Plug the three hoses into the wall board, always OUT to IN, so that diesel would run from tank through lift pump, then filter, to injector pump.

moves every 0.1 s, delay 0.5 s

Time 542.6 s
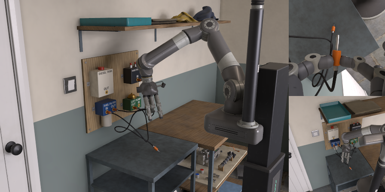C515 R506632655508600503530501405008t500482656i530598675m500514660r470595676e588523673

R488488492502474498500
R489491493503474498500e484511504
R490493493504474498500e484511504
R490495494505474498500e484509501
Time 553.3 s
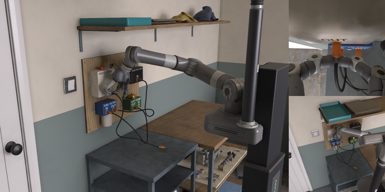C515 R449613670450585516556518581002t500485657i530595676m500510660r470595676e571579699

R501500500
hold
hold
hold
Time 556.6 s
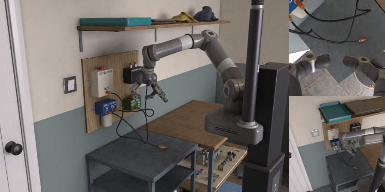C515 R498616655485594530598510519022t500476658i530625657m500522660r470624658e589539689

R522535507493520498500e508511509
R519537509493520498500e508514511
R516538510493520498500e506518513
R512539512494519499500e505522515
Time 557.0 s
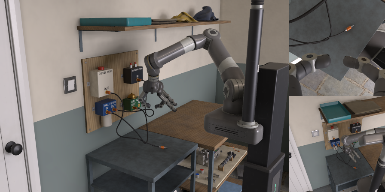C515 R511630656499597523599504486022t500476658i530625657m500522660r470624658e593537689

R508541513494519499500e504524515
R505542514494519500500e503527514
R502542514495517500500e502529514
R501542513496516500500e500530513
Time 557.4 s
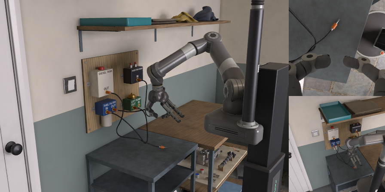C515 R520647660509599512589498455022t500476658i530625657m500522660r470624658e596542693

R499540510497514500500e498528511
R497536508497511500500e496525508
R497527506498507500500e496518505
R498517503500504501500e498513503
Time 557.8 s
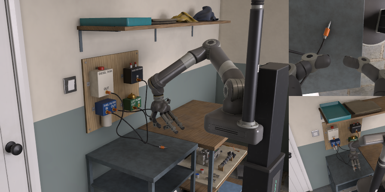C515 R524665665512599500572491431022t500476658i530625657m500522660r470624658e598552699

R499508501
hold
R500500501500500500500
hold
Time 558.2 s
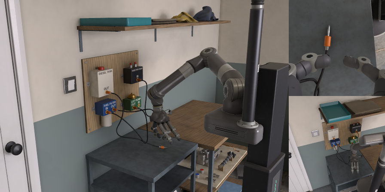C515 R523682669512599492557486419022t500476658i530625657m500522660r470624658e596565704

Rt500497500m500503500
R501503501t500496500m500504500
R502508503500501501500
R503515507499501501500
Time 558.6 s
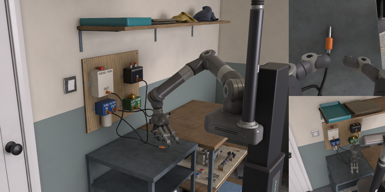C515 R522686670511599492555487418022t500476658i530625657m500522660r470624658e596569705

R505521509499501502500e509519506
R502523507499501502500
R499522504
R497516501
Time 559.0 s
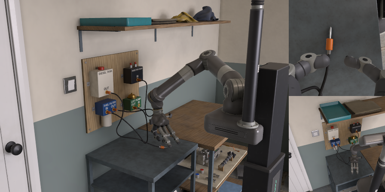C515 R523687670511599492555487418027t500474658i530625657m500524660r470624658e596569705

R497508499
R499503499
hold
hold
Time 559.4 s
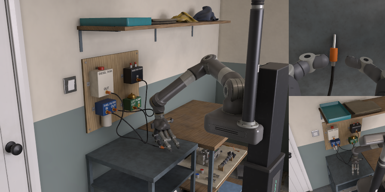C515 R524696674509599490554487417030t500473658i530625657m500526660r470624658e598576707

Rt500504500m500498500
Rt500507500m500495500
hold
Rt500504500m500495500
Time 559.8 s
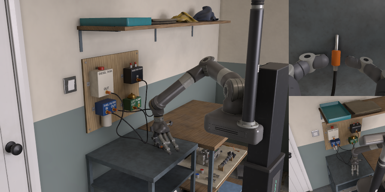C515 R523699673509599490554487417030t500473658i530625657m500526660r470624658e596579708

Rt500502500m500495500
Rt500502500m500495500
Rt500503500m500495500
Rt500504500m500495500
Rt500504497i500499501m500491495r500499500
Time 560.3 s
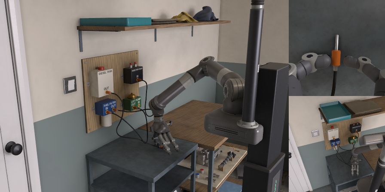C515 R523699673509599490554487417020t500478658i530625657m500521660r470624658e596579708

Rt500511493i500495504m500480487r500496503
Rt500518488i500492507m500470478r500493506
Ri500492506r500493506
Rt500518490i500492506m500470479r500494504
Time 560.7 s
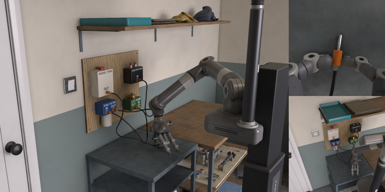C515 R523699673509599490554487417014t500480658i530625657m500517660r470624658e596579708

Rt500517491i500492506r500495504
Ri500492505r500495503
R500498500i500492505r500494504
R500495500i500492505
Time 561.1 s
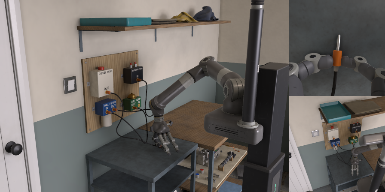C515 R523699673509599490554487417009t500482656i530621661m500515659r470617664e596579708

R500492500t500516492i500492505r500495503e503496500
R501490500e504496500
R501488500
R500488500m500469478r500498501
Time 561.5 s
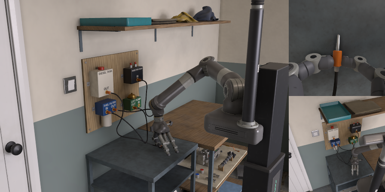C515 R523699673509599490554487417008t500483655i530611668m500515659r470610669e596579708

R499491500
R499494500
R500496500r500498501
hold
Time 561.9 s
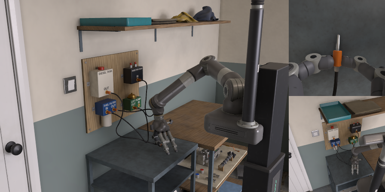C515 R523696674509599490554487417008t500483655i530601674m500515659r470604673e598576707

hold
R502497502500499500500r500498501
R505492504500497500500
R509486507502493500500e512492500
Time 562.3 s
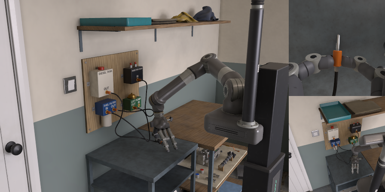C515 R523692674509599490554487417008t500483655i530600675m500515659r470602673e598574707

R512483511503488500500
R513482514505484501500
R514481516506482501500
R515482517507481502500e521487497
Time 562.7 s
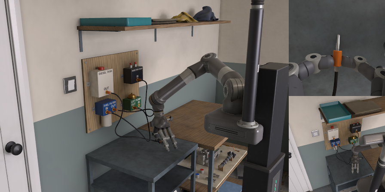C515 R523691674509599490555487417008t500483655i530600675m500515659r470601674e599573707

R514483517508480502500e524490498
R513484518508479503500e527493498
R511484519508478504500e531495497
R509484519507478504500t500516493m500469477r500499500e533499497
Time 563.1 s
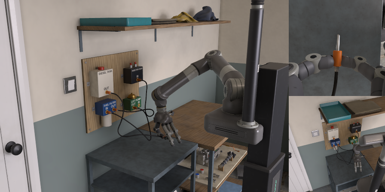C515 R528684679509600497568491427008t500483655i530600675m500515659r470600675e605568706

R506483520507478505500e536503497
R504483521506478506500r500498500e539507496
R502484521506478506500r500497501e540512496
R500484522506478507500e541518495
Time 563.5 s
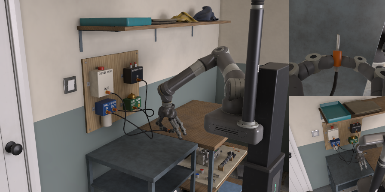C515 R534676687504599510588502452008t500483655i530600675m500515659r470600675e616563705

R498484522505478508500e541523493
R496485522504478508500e539528493
R495485523503478508500e536529492
R492485524502478509500e530532492
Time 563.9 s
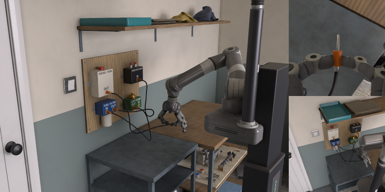C515 R536669696491598519598512485008t500483656i530600675m500515659r470598675e632564704

R489486523502478509500e521536495
R485487522501478508500e510535499
R481489521500479508500
R473492519500480507500
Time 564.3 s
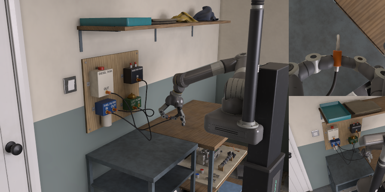C515 R535661707470594520594525524008t500483656i530600675m500515659r470596676e653577701

R467494517500482506500m500469476r500499501e476527511
R463498516499485505500e468522513
R462500516499488504500e463516513
R465500514500493502500e465509511
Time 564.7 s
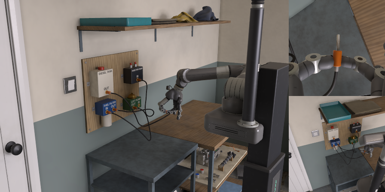C515 R530655716456589510579534551008t500483656i530600675m500515659r470596676e658588700

R470501512501496501500e470506508
R479500508
R488500505500500501500
R495500503
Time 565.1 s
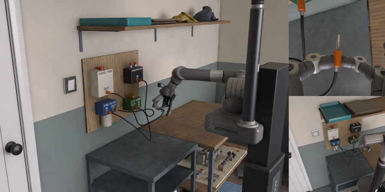C515 R515653724447585495559541570008t500483656i530600675m500515659r470595676e648599704

hold
hold
hold
R494498503501499500500
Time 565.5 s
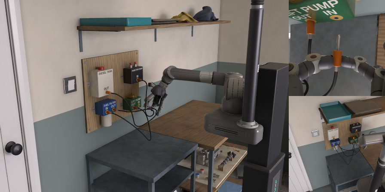C515 R502653729446584490552542574008t500483656i530600675m500515659r470595677e633602708

R489497506501498500500
R490498505501498500500t500515493m500468475
R494500504
R496500503
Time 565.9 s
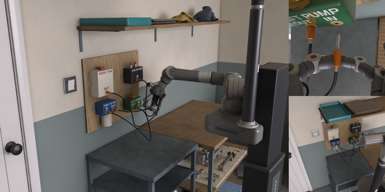C515 R501653730445583490552543574008t500483656i530600675m500515659r470595677e633602708

R496500503
R496500503
R496500503
hold
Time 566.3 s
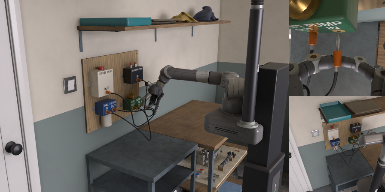C515 R497652731446583490550542576008t500483656i530600675m500515659r470595677e629602709

hold
hold
hold
R497500502
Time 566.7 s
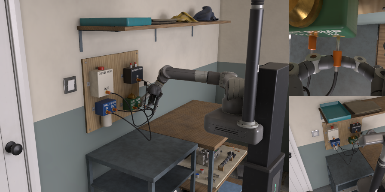C515 R495652733446583490550542576008t500483656i530600675m500515659r470595677e626601709

R494499504
R493499504
R492500505
R492500506
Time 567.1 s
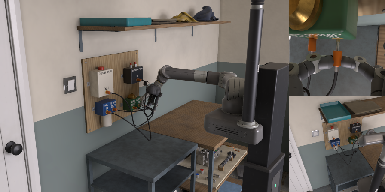C515 R495652733446583490550542576008t500483656i530600675m500515659r470595677e626601709

R492500506e489504501
R490500507
R488500509t500517491m500470480
R488500509
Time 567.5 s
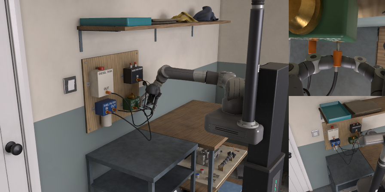C515 R493652734446583490550542576008t500483656i530600675m500515659r470595677e624601710

R490499507
R491499507
hold
hold
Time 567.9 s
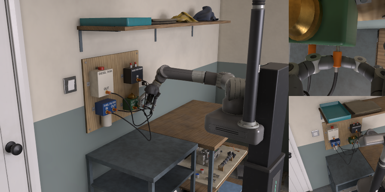C515 R492652735445583490550542576008t500483655i530600675m500515659r470595677e622602710

hold
R494499505
R496499504
R498499502
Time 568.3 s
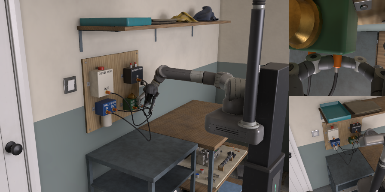C515 R490652736446583490550542576008t500484655i530600675m500515659r470595677e620602710

R500499501
R502500499
R503500498
R503500498
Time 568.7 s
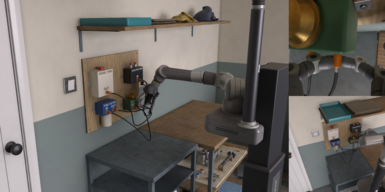C515 R490652736445583491550542576008t500484655i530600675m500515659r470595677e620602710

hold
Rt500517490m500469478
hold
R501499500
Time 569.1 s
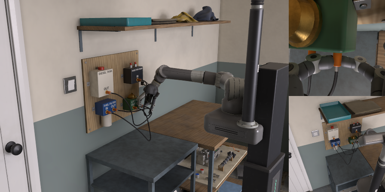C515 R490652736445583491550542576008t500484655i530600675m500515660r470595677e621602710

hold
hold
hold
R500500500
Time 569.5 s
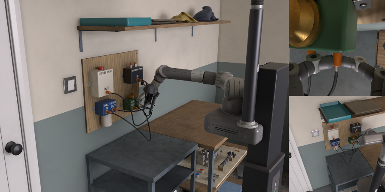C515 R490652736446583490550542576008t500483656i530600675m500515660r470595677e621602710

hold
hold
R501499500
Rt500516491m500470479
Rt500508496m500484491
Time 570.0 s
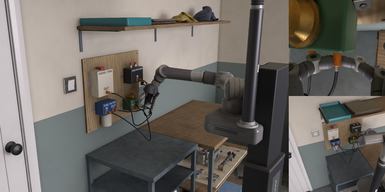C515 R490652736446583490550542576008t500483656i530600675m500515660r470595677e621601710

Rt500499500m500499500
Rt500498500m500501500
Rt500498500m500502500
Rt500497499m500503499
Rt500495500i500508495m500505499r500510495
Rt500494501i500514491r500517491
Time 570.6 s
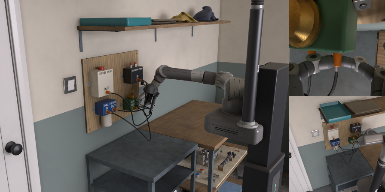C515 R490652736446583490550542576009t500483656i530600675m500515660r470595677e621601710

Rt500497502i500515490r500517490
Ri500515489m500501500r500513491
Ri500512491r500509493
R503500497i500509493r500511491
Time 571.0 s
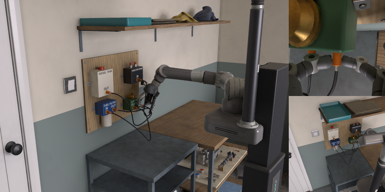C515 R490652736446583490550542576015t500480656i530600675m500519660r470595677e621601710

R508500494r500509493
R515498491
R522495488i500501499r500503497
R530491485r500501499e532496495
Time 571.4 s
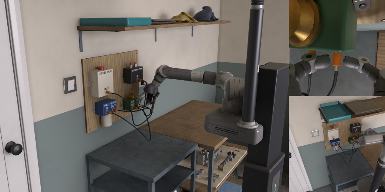C515 R490652736446583490550542576023t500476657i530617663m500522660r470614666e621601710

R538488484500500499500e536494493
R544485485501500498500e541490490
R547484485501499498500e543489487
R548485484502499498500e544487484
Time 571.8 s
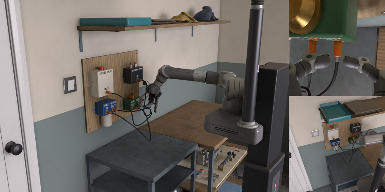C515 R497651733445583490550542576023t500476658i530624657m500522660r470624658e628600709

R548486484503499497500e542488482
R544487484502499497500
R538489485502499497500
R529493489502499497500
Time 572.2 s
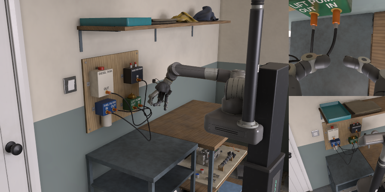C515 R515645726447584492551540576023t500476658i530623658m500522660r470625657e647597705

R519495493501500498500
R510497496500500499500
hold
hold
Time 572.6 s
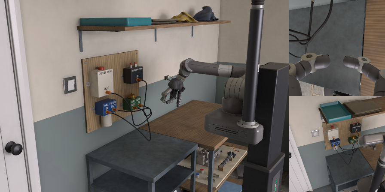C515 R533640720449586496552535578023t500476658i530623658m500522660r470625657e661593698

hold
hold
hold
hold
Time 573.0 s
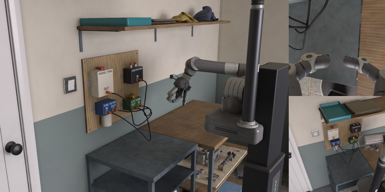C515 R541638717450587498553532579023t500476658i530623658m500522660r470625657e669589693

hold
hold
hold
hold
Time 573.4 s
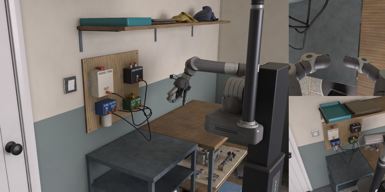C515 R540638717451587497553532579023t500476658i530623658m500522660r470625657e669589693

hold
hold
hold
hold
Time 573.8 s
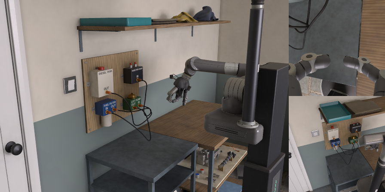C515 R540638717451587497553532579023t500476658i530623658m500522660r470625657e669589693

hold
hold
hold
hold
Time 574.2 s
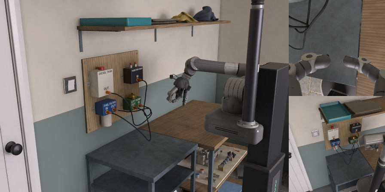C515 R540638717451587497553532579023t500476658i530623658m500522660r470625657e669589693

done
